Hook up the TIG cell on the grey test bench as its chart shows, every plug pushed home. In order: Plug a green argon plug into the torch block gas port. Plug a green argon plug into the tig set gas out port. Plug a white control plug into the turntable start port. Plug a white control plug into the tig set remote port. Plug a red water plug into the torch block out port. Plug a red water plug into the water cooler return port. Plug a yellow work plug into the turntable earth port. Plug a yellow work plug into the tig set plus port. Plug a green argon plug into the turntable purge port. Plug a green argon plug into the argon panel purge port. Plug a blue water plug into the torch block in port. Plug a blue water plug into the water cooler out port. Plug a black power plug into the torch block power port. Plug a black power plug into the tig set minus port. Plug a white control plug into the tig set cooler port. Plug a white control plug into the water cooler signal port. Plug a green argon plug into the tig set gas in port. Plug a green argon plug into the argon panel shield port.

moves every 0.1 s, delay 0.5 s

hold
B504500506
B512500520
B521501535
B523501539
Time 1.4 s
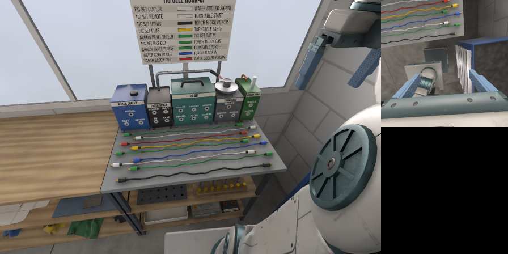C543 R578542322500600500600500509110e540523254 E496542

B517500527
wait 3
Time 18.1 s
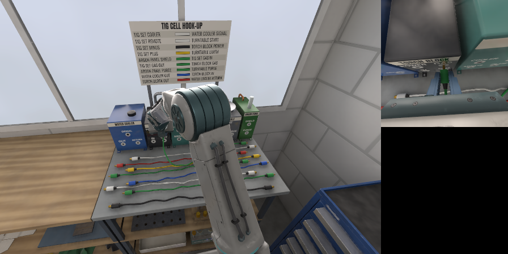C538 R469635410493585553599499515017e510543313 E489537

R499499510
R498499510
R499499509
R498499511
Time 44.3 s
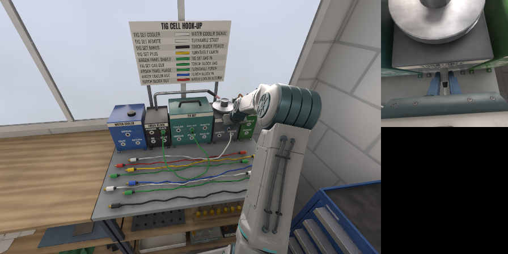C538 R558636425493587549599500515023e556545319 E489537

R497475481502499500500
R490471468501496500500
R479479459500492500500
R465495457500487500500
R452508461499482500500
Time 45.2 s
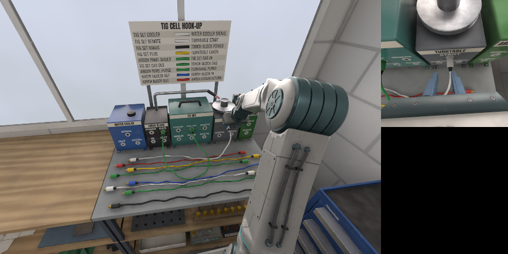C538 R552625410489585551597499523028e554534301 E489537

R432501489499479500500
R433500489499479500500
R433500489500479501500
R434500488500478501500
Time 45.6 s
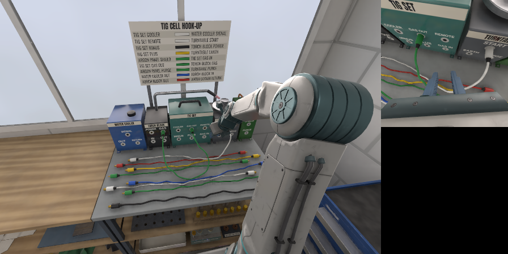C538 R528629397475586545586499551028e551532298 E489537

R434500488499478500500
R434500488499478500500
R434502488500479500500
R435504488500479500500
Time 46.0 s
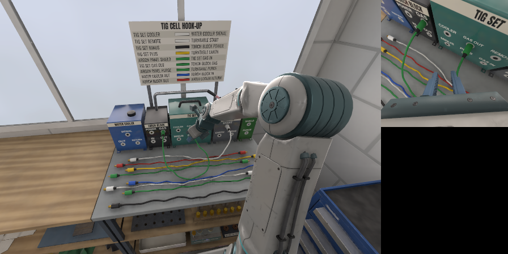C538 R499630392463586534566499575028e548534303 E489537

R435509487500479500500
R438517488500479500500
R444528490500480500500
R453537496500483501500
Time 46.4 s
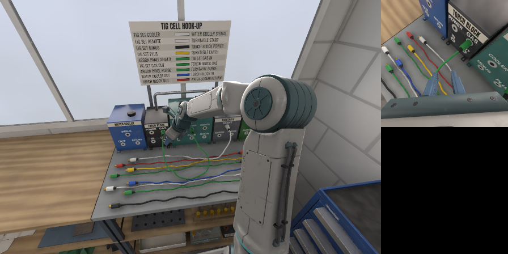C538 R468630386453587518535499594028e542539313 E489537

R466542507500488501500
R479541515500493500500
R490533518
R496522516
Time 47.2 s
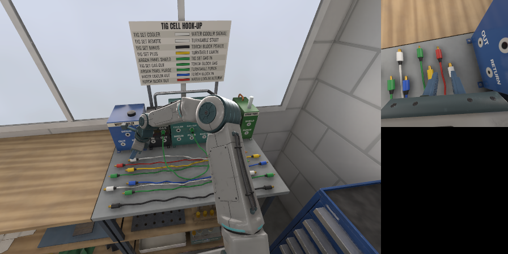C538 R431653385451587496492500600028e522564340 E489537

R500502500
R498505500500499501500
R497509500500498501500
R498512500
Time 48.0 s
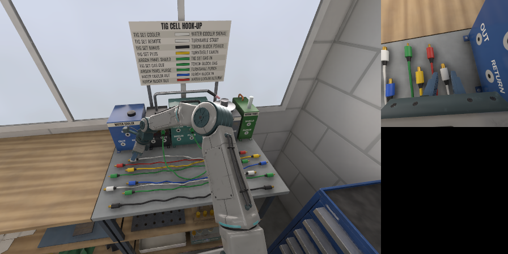C538 R430658388450586496492500600028e521568343 E489537

hold
R500500500500500500472
hold
hold
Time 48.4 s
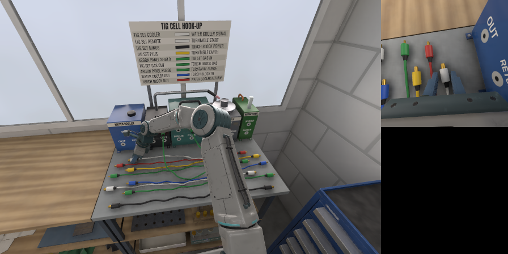C538 R429662387450586496491500600028e521570344 E489537

hold
hold
hold
R504487494
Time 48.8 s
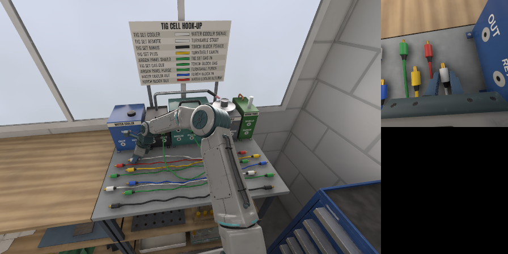C538 R429663388450587496491500600017e520570344 E489537

R510474487
R517462479500503500500
R522457474499507500500
R527454469499513500500
R532455467499519500500
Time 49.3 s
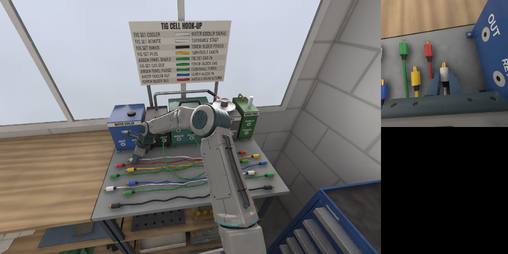C538 R430661386450587496491500600017e521569343 E489537

R537459466500522500500
R543463468500524500500
R552470475499524500500
R559477485499524500500
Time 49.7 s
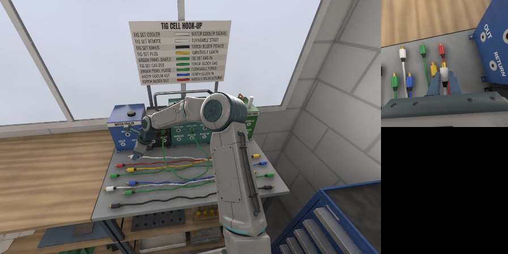C538 R439644376450586501502500600017e530551329 E489537

R565486497499524499500
R568493505499524499500
R569498509499524500500
R569500512500525500500
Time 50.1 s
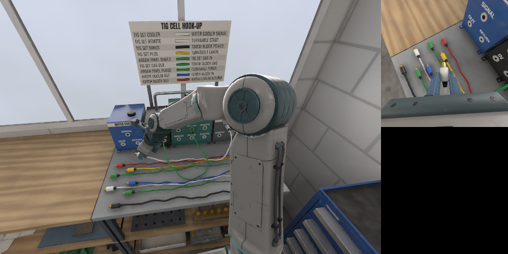C538 R457628363453586518536500593017e537532299 E489537

R568502516500525499500
R566504522500524499500
R560508533500524499500
R552512542500524500500
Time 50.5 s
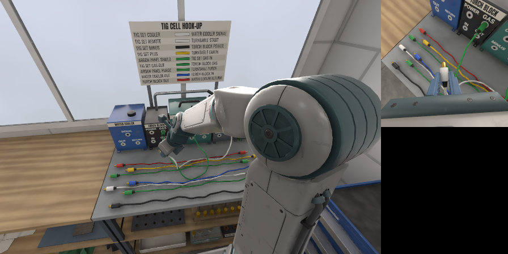C538 R485624364461586533566501575017e536526277 E489537

R541516552499524500500
R531518557500522499500
R519519558500516499500
R511517553501509499500
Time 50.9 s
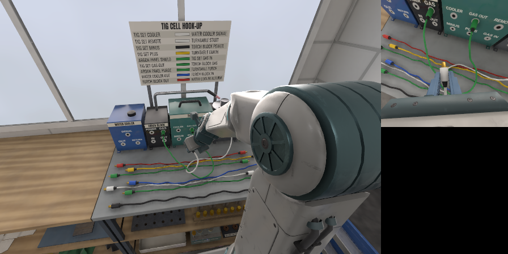C538 R515627376478586545590501543017e538526277 E489537

R505514544501504499500
R500511533
R498506518
hold
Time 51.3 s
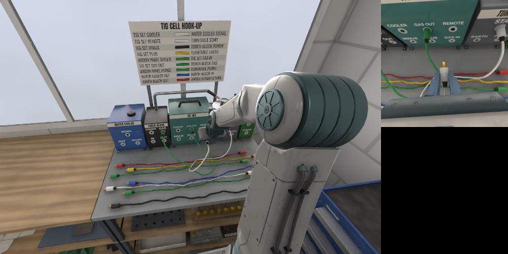C538 R527634399491587548599501517017e544531298 E489537

hold
R499500500
hold
hold
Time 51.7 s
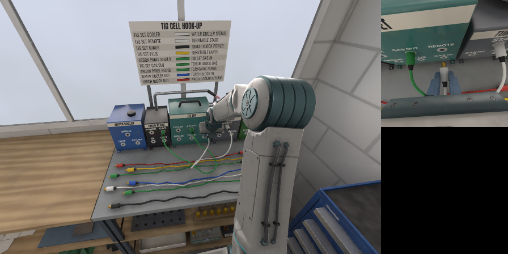C538 R527638411493587549599500515017e544537310 E489537

hold
hold
hold
R500498501
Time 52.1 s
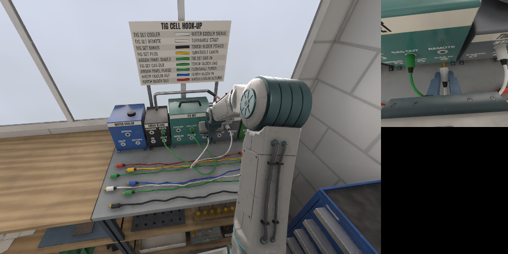C538 R527638411492587549599500515017e544537311 E489537

R500496503
R500495504501500500500
R499495504
R499495504
R499497505
R499500505
R500501505
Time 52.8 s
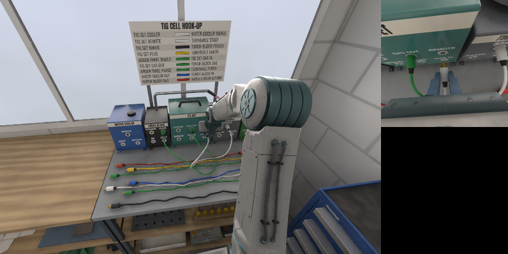C538 R527637412492587549599500515017e544537311 E489537

R500502506
R499502506
R499502505
R499502505
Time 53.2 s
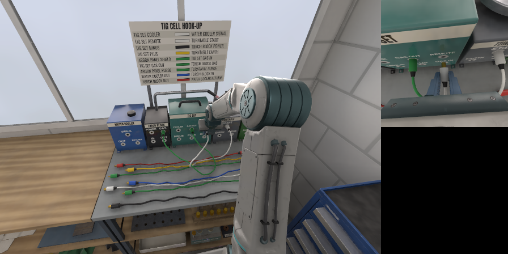C538 R527635414492586550599500515017e544538312 E489537

R499501505
R499501506
R499500506
R499500507
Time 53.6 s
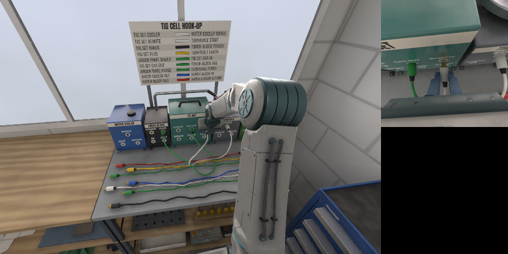C538 R526636416492586550599500515017e543539314 E489537

R499500508
R499500508
R499500509
R499501509
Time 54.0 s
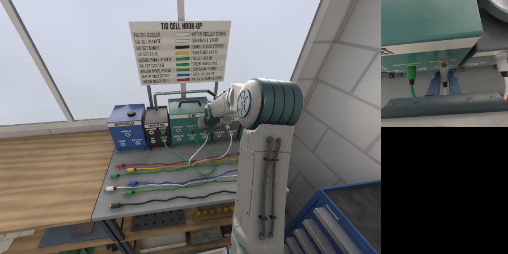C538 R526636418493586550599500515017e543540315 E489537

R498501510
R499500508
R498500510
R498501511
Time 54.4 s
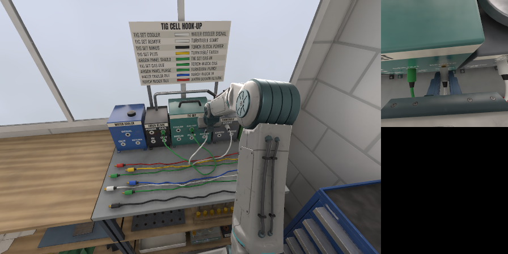C538 R526636420493587549599500515017e543541317 E489537

hold
R499501502501500500500
hold
hold
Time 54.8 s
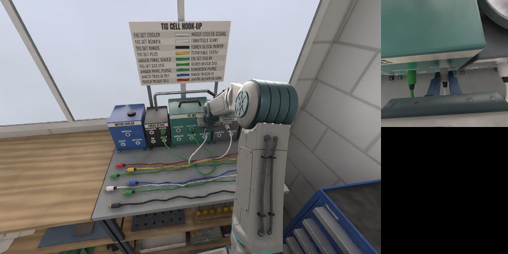C538 R526636421493587549599500515017e543542318 E489537

R499501503
hold
hold
R500501501
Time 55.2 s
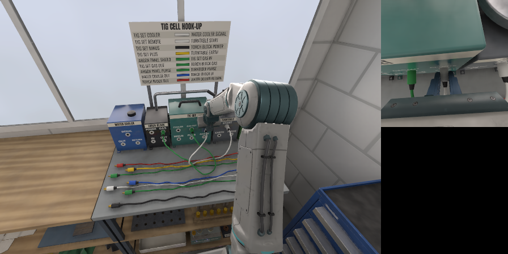C538 R526636420493587549599500515017e543541317 E489537

hold
hold
hold
R500500500
hold
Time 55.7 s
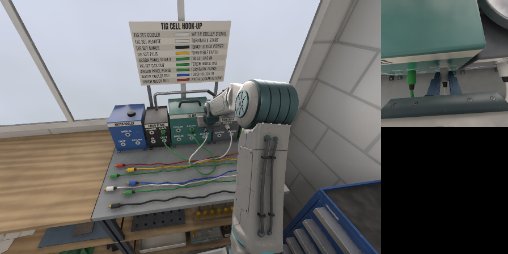C538 R526636420493587549599500515017e543541317 E489537

hold
hold
R500500500500500500512
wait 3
R500499500500500500497
R500490494501500501500
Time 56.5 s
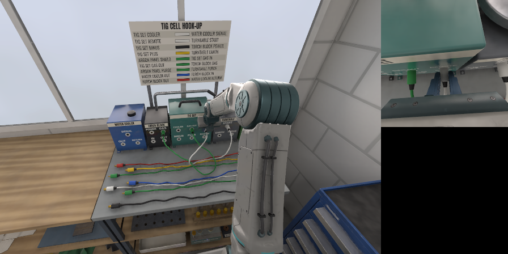C538 R526636420493587549599500515017e543541317 E489537

R499479485
R491479470501496500500
R480488458500491500500
R467507455500484500500
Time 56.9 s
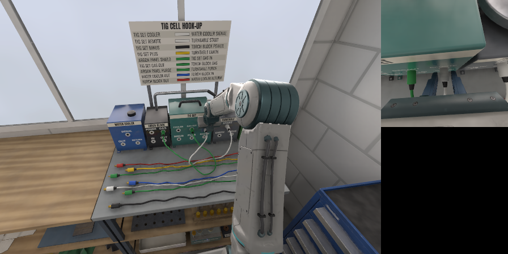C538 R526636420493587549599500515026e543541317 E489537

R457523460500477500500
R446527469499473500500
R439519476499473500500
R433510481500473500500
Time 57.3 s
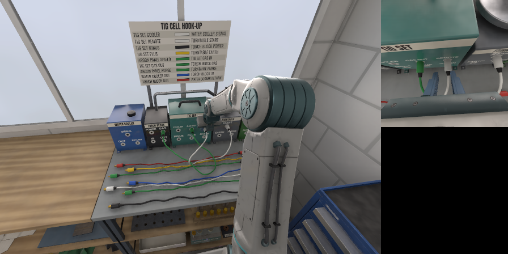C538 R522629408489586550598500521026e543535305 E489537

R431504484500472500500
R431501487500472500500
R431500488499473501500
R431500488499473501500
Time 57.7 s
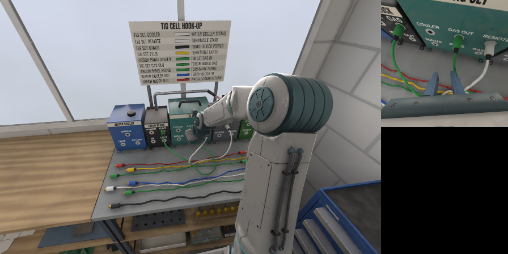C538 R501638394473586543584500554026e545535305 E489537

R431500488500473500500
R431501485500473500500
R432502483500473501500
R436504479500473501500
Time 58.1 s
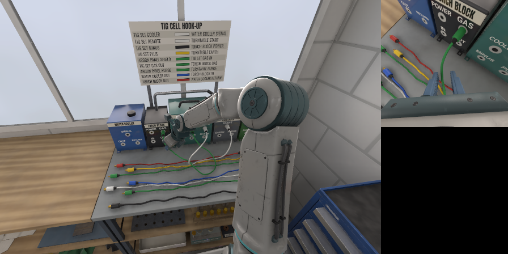C538 R471639388458586528556500583026e543540316 E489537

R439507474500474500500
R447518480500479500500
R459531493500485500500
R475535507500492501500
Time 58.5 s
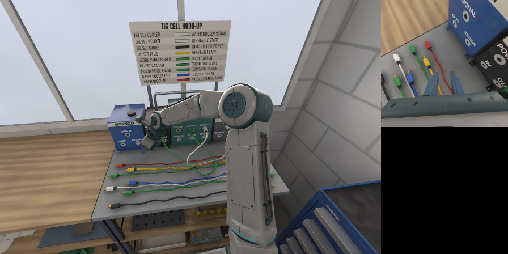C538 R442640381451587509519500598026e535551329 E489537

R488529514
R496517512
hold
hold
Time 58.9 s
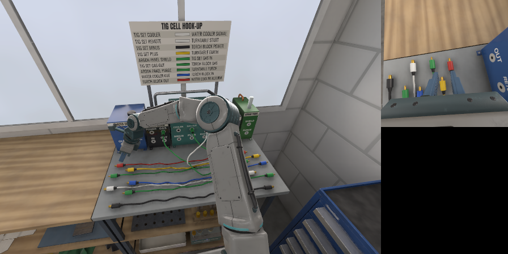C538 R420647374451587493487500599026e521565340 E489537

hold
R498505501501500499500
R496512501
R496515500
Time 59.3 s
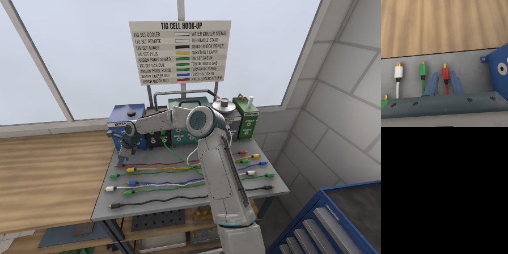C538 R416656378450586492485500599026e517572344 E489537

R499514500500501500500
R500510500
R500506499
R500503500
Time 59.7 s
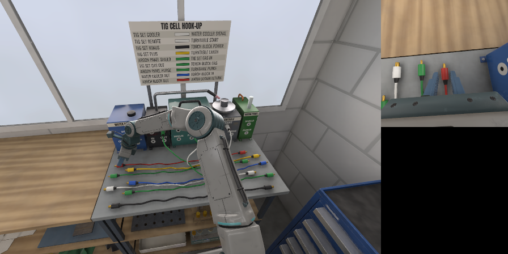C538 R415659378451587493485500599026e516573345 E489537

hold
hold
R500500500500500500474
hold
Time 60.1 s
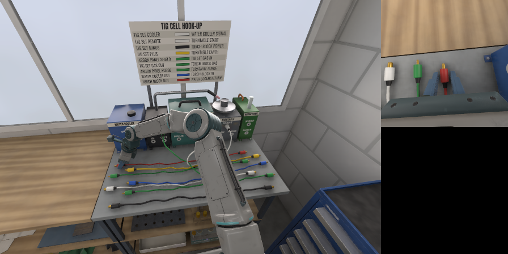C538 R415662378451587493486500599026e515575345 E489537

hold
hold
hold
hold
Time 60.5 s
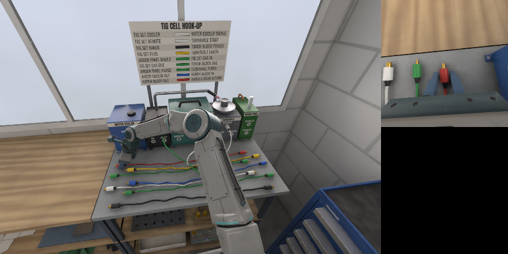C538 R415663378451587493486500599018e515576345 E489537

R506486495
R511472492500501500500e515479491
R517465492503506498500e514466481
R520470495505513496500
R521475498507519494500
R522480501509522493500
R524485503509524492500
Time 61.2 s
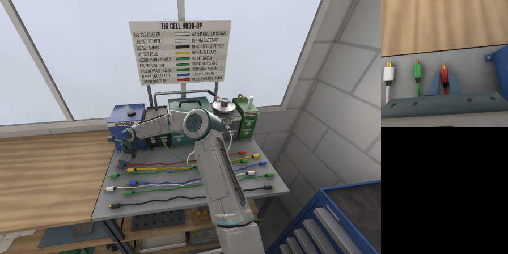C538 R417657376451587494487499599017e518571344 E489537

R526488505509524492500
R529490507510524492500
R530492509510524492500
R530494510510525492500
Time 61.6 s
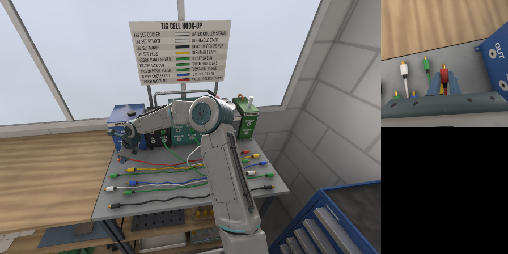C538 R425647375456589511507492599017e517552328 E489537

R530497512510525492500
R530500513510524492500
R529502514510524492500
R528505515510525492500
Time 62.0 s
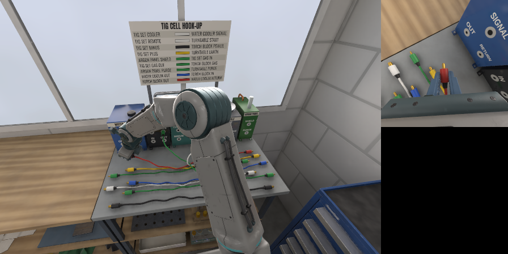C538 R436642378474590536539476589017e508542310 E489537

R527507516510525492500e474514502
R525508517510524492500
R524510518509524492500
R522513520508521493500
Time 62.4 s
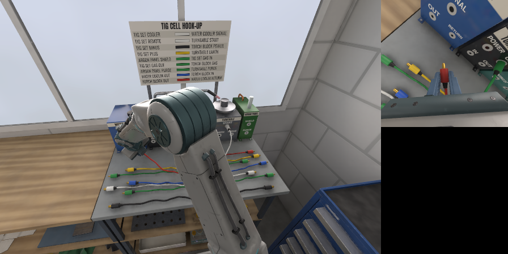C538 R449641383499585553564460566017e499541301 E489537

R521515524507517494500
R519517525504510496500
R514516523
R508510514
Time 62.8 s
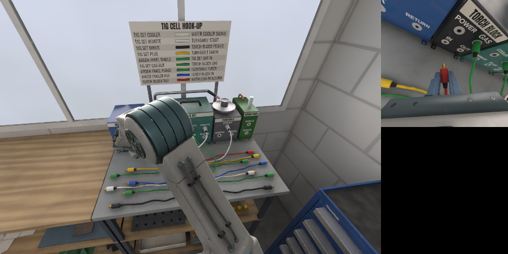C538 R461644391532574559578444529017e488549302 E489537

R503503505
hold
hold
hold
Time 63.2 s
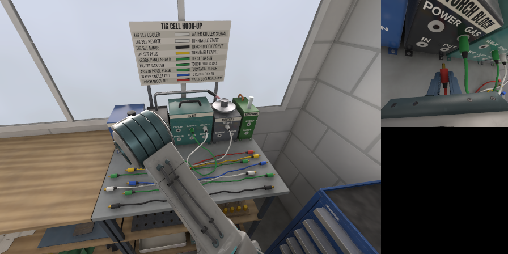C538 R469651401546568557578438512017e481558310 E489537

hold
hold
hold
hold
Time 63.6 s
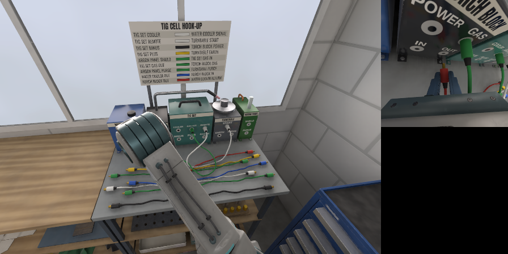C538 R469652402546568557578438512017e481559311 E489537

hold
R500500501501500500500
R500500503
R501500505501499500500
R501499507
R501499507501499501500
R499499506
R500500505
R500500505
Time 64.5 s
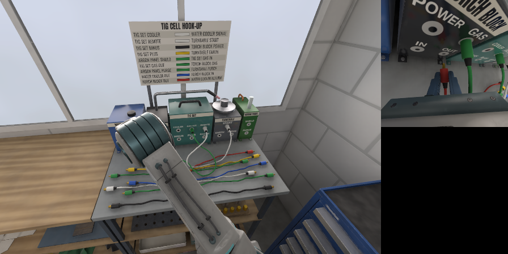C538 R469652403545568558578438511017e481559311 E489537

R501501506
R501501506
R501502506
R500502505
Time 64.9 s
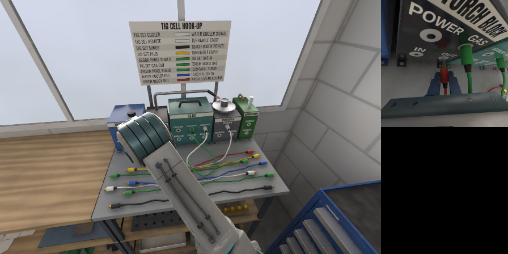C538 R469652406544567559578439512017e481560312 E489537

R500501505
R500500505
R499500507
R499500507
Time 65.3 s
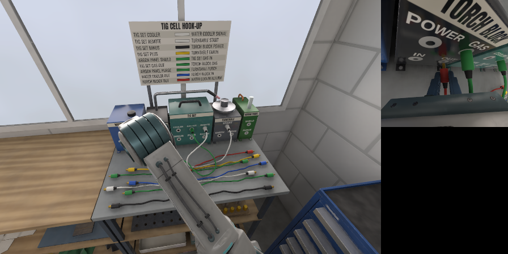C538 R469652408544567559578439512017e481561314 E489537

R499500507
R498500509
R498500510501499500500
R498500510
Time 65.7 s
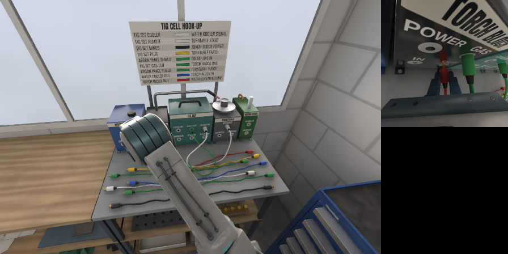C538 R469653410544567559578438512017e481563315 E489537

R498500509
R499500509
R499501511
R498501512
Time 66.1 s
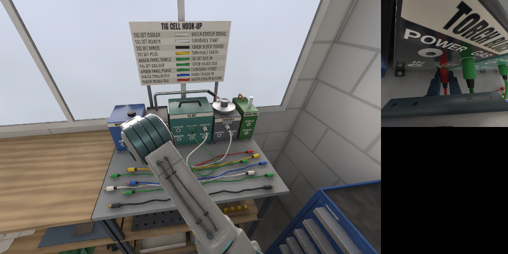C538 R469652412545568558578438511017e480564317 E489537

R500501502500499500500
R500501502501499500500
hold
hold
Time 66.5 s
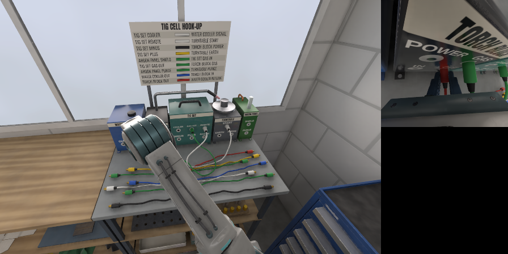C538 R469652413546568558578438511017e480565318 E489537

hold
hold
R500500501500500500500
hold
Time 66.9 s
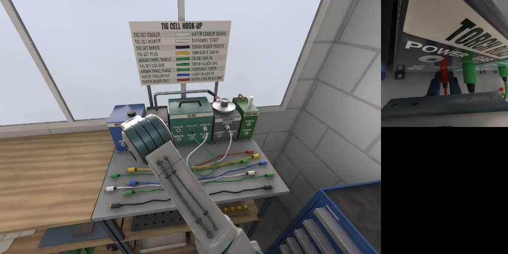C538 R469652412546567558577438511017e480564317 E489537

hold
hold
R500500500
hold
hold
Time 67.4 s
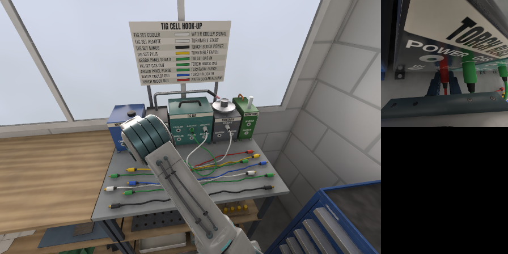C538 R469652412546567558577438511017e480564316 E489537

hold
R500500500500500500513
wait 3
R500500500500500500497
R496493494501499501500
R491484484
